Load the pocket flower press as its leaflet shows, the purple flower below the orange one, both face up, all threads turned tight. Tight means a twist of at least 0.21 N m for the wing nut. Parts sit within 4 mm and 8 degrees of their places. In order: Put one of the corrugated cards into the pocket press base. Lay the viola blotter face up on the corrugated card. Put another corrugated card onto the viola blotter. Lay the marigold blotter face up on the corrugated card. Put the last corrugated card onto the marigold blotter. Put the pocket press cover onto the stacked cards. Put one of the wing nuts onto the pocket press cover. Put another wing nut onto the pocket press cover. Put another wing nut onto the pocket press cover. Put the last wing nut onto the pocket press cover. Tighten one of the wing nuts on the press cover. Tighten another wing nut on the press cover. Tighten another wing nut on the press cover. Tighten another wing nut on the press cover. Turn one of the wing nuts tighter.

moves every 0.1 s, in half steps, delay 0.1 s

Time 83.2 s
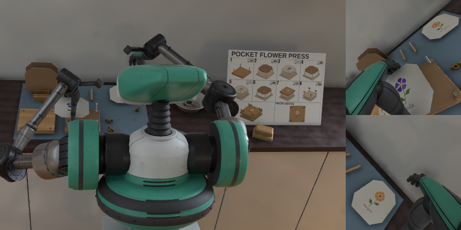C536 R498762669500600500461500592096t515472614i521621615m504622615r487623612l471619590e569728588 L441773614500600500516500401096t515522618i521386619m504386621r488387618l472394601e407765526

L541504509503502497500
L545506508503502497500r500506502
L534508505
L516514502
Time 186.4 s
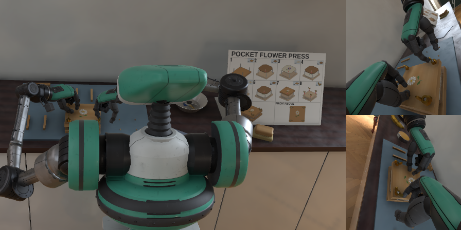C536 R473775607500600500406500533019t515524624i514573625m506543574r490540566l479539559e579719588 L441775616530591528431541440000t515464624i516442626m506457575r490460566l479461560e412776515

R508502488e509490498
R504502486i501493499
R498502485i501493499
R492500485i501494499 Lt499518503
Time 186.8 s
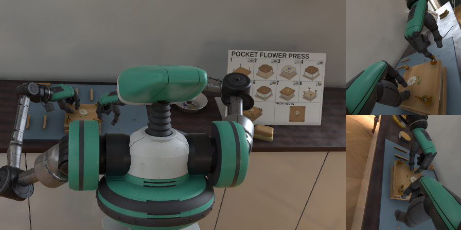C536 R475775603501600500406501533017t515524624i514569625m506543574r490540566l479539559e581718587 L441775616530591528431541440000t515464624i516442626m506457575r490460566l479461560e412776516

R486500484
R483500485
R480502488
R479502492i501500500
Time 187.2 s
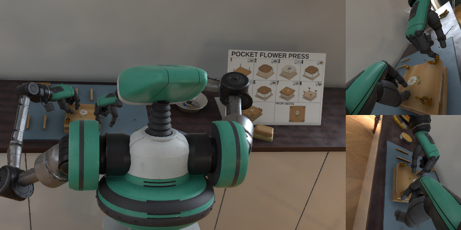C536 R472775601501600500406501533015t515524624i515564625m506543574r490540566l479539559e579717588 L441775616530591528431541440000t515464624i516442626m506457575r490460566l479461560e412776516

R479502494i500502500
R478502498i500504501
R481502503i500507501 Lt499517503
R481502507i499510502 Lt499516503
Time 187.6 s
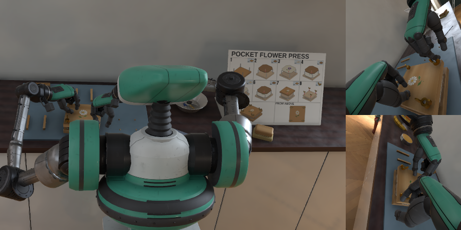C536 R469775600501600500406501533012t515524624i516558623m506543574r490540566l479539559e576718588 L441775616530591528431541440001t515465624i516442626m506457575r490460566l479461560e412776516

R485502510i499514503
R488502515i498517504
R493504519i498520504 L499522502t500515502
R496506524i497523504
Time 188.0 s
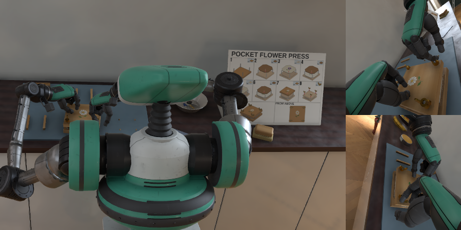C536 R468775601501600500405501533010t515524624i517556622m506543574r490540566l479539559e574718588 L441775615530591528431541440000t514464625i516442626m506457575r490460566l479461560e412776515

R496506522i497526504
Ri496528504
Ri495530504 Lt501516503
Ri495532503
Ri494534503
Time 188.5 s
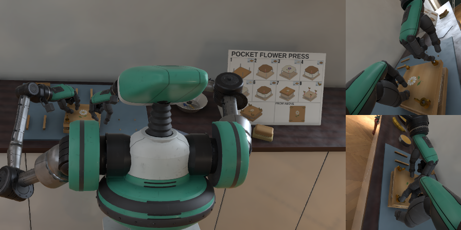C536 R468774603500600500405500532012t515524624i517558623m506544574r490540566l479539559e575718588 L441775615530591528431541440000t514464624i516442626m506457575r490460566l479461560e412776515

R494498513i494536502
R492484512i494537502e496486499 Lt502515503
R483484510500500500500i495526500e488486499
R475488499500498500500i502486500
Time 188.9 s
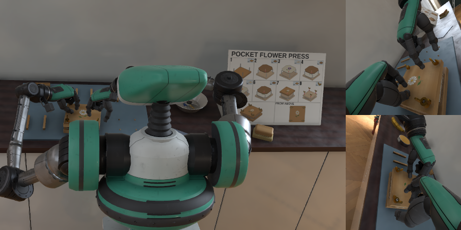C536 R466771604500600500405501532030t515524624i511594625m506544574r490540566l479539559e573717588 L441775616530591528431541440000t516463624i516442626m506457575r490460566l479461560e412777515

R482494499i503477500
Ri503480500
hold
hold
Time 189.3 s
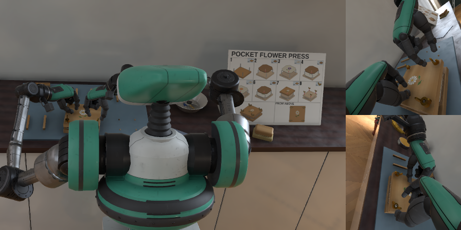C536 R464770603501600500405501532019t515524624i515572626m506543574r490540566l479539559e571716588 L441775616530591528431541440000t516464624i516442626m506457575r490460566l479461560e412777515

Lt499516502
hold
R505504505500498500500
R518510509
R525516509499498502500
